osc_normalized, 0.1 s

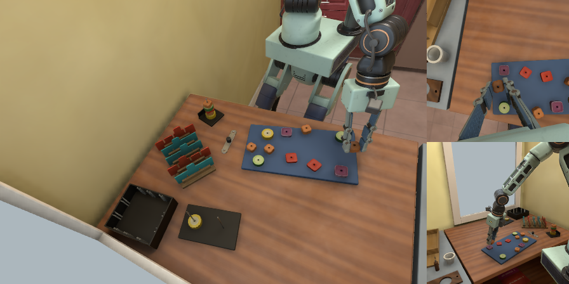R 331 356 102, 21 17 -96, 65 -76 0, 28. Base. Camera 794 404 689, -32 -51 -80, -67 72 -19

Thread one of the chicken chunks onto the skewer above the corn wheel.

[0.105, -0.057, 0.080, 0.002, 0.005, -0.012, 0.63, 0.000, 0.000, 0.000]
